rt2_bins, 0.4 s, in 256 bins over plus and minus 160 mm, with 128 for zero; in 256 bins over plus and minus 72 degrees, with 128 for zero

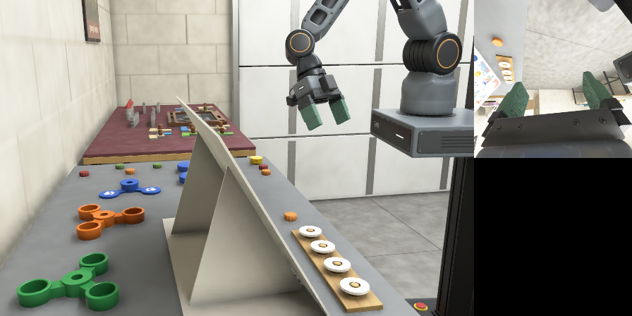R 393 214 194, -31 39 -87, -79 -62 1, 94. Base. Camera 645 1201 360, -4 -97 -25, -100 4 -1

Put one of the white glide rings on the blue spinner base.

0 155 203 94 139 135 108 0 128 128 128
